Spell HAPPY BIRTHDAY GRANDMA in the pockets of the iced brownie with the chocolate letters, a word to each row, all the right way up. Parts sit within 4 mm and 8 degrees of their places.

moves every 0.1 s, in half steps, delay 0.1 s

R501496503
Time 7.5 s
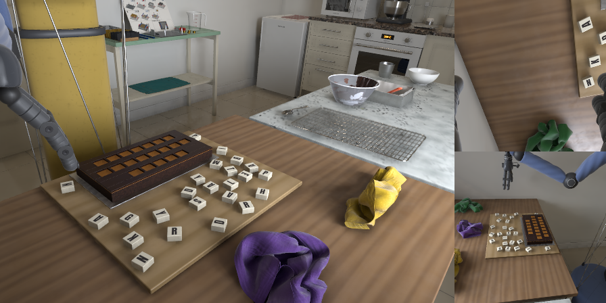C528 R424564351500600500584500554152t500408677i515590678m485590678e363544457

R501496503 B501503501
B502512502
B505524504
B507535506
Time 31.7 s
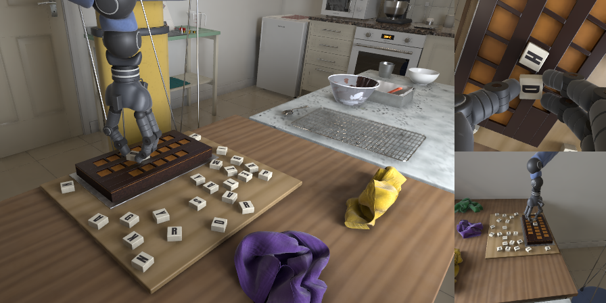C528 R445600438500600500592500461024t500477677i515523678m485524678e348468427

R479500514502554501500
R489498507502528501500
R497496503500510500500
hold
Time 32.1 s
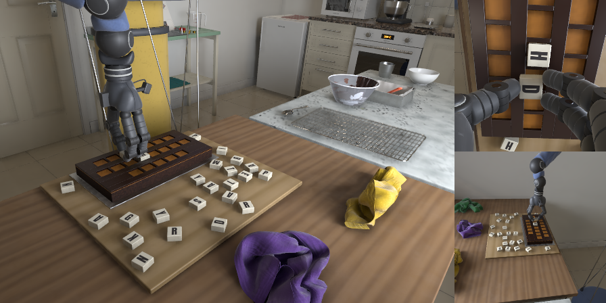C528 R441600439500600500573500432024t500477677i515523678m485524678e343469429

R501498504
hold
hold
R507496498
R512498495500502500500
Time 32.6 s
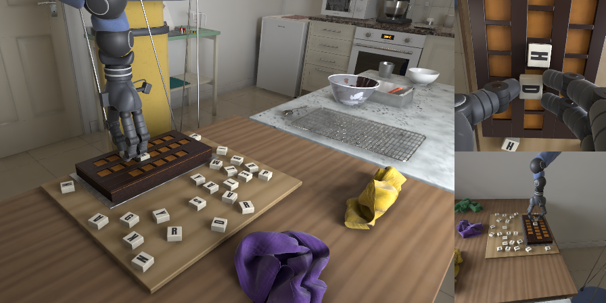C528 R441600440500600500574500432024t500477677i515523678m485524678e343469429

R511504497
R504510501
R499512504
R499510504
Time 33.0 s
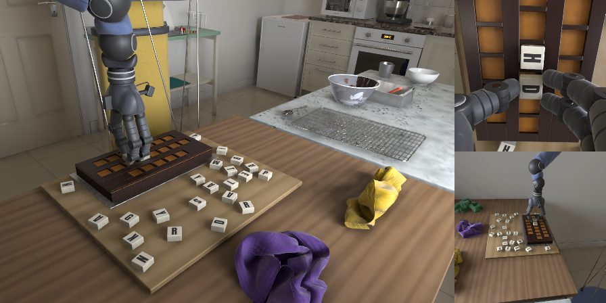C528 R443602439500600500573500432024t500477677i515523678m485524678e345470429

hold
R502500501t500504499i500496499
Rt500501500i500499500m500499500
Rt500499500i500501500m500501500
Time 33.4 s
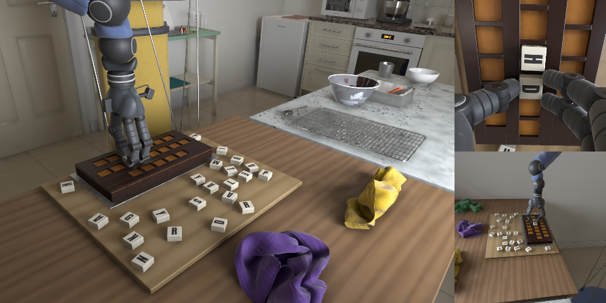C528 R443603439500600500573500432024t500477677i515523678m485524678e345471429

Rt500498500i500502500m500502500
Rt500497500i500503500m500503500
hold
hold
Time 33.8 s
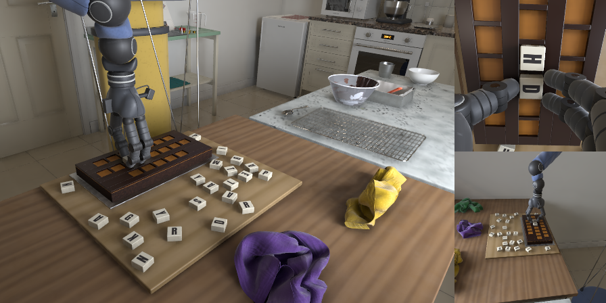C528 R443603439500600500573500432029t500475677i515526678m485526678e345471429

Rt500498500m500499500
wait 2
R483478493498506499500
R462460480500512500500t500495500i500502500m500503500
R425458458500520500500t500496500
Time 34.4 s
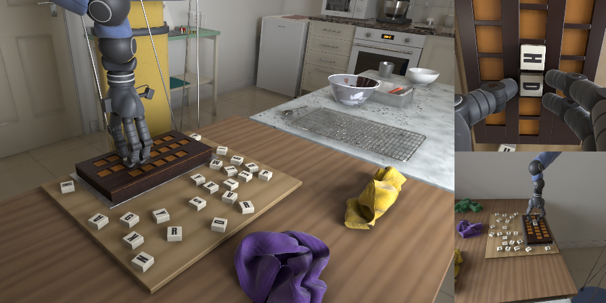C528 R442602438500600500572500431031t500473677i515527678m485526678e343470429

R395474440500528500500t500498500e403460529
R379504429500534500500m500501500
R386532429500534500500
R415548449500524500500
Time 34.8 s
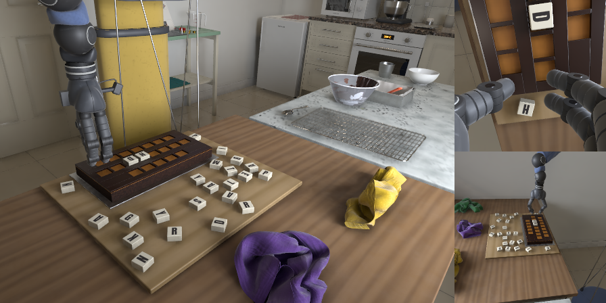C528 R422597426501600500558499418036t500470677i515528679m485529678e325463435

R451544468498514499500
R481526488
R494506498
hold
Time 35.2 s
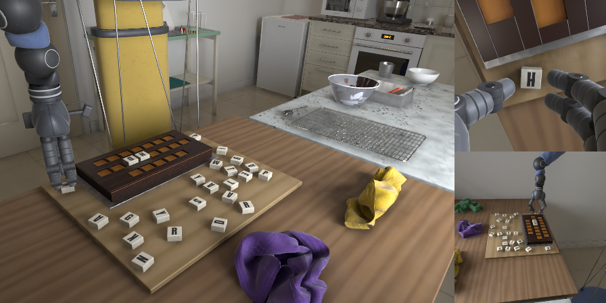C528 R410607418501600500547500412036t500470677i515529679m485529678e318464438

R499496504500502500500
hold
hold
R510500501500498500500
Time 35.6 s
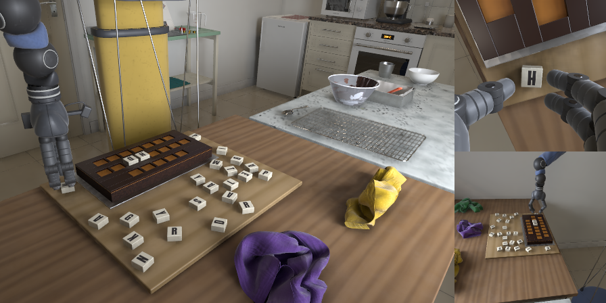C528 R409607418501600500546500411036t500470677i515529679m485529678e318464439

R517504499
R513510500
R504516501
R499518502e512506495
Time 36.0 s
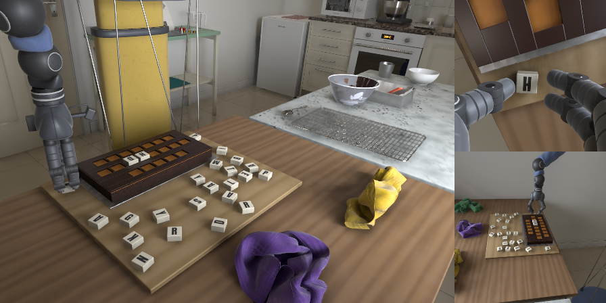C528 R412609417501600500547500412036t500470677i515529679m485529678e320466438

R501516503t500504500i500495500m500495500
Rt500505500i500494500
Rt500505500m500494500
R499496502t500505500i500494500m500494500
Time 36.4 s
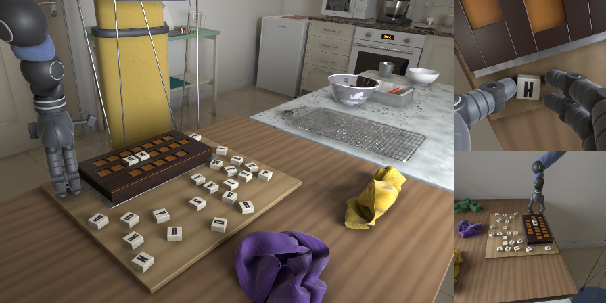C528 R412612417501600500547500412030t500473677i515525679m485526678e322467437

Rt500505500i500494500m500494500
Rt500501499i500498499m500499499
Rt500504498i500497498m500497498
Rt500505498i500496498
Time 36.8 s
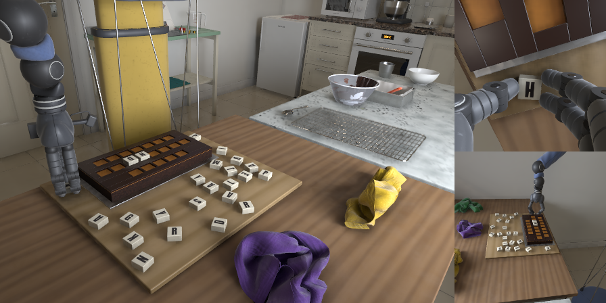C528 R412612417501600500547500412025t500475677i515522679m485522679e322466437

Rt500506498m500496499
R501492503
R503470505499498502500
R508446509499492502500
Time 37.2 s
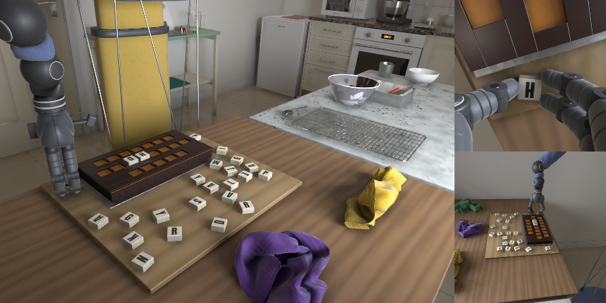C528 R412612417501600500547500412024t500476676i515522678m485522678e321466437

R533432521500470500500
R562434538500446500500
R596458557499418502500e566498468
R617482568499396502500e598510459
